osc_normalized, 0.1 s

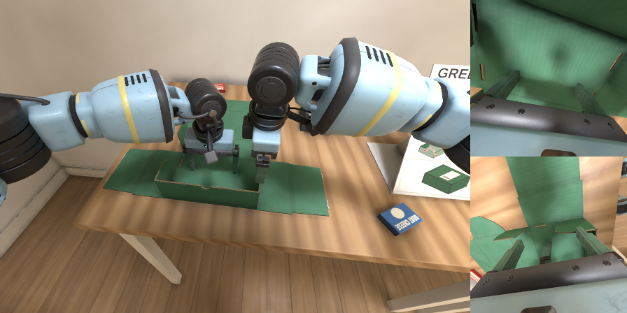R 509 -58 959, 13 -2 -99, -98 12 -13, 104. L 547 65 875, 1 0 -100, 8 100 0, 109. Base. Head 1 47. Camera 194 1 1302, 68 1 -74, 1 -100 0

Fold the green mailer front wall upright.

[0.049, -0.007, -0.023, 0.000, 0.000, 0.000, -0.90, 0.000, 0.000, 0.000, 0.000, 0.000, 0.000, -1.00, 0.000, 0.000, 0.000, 0.000, 0.000]
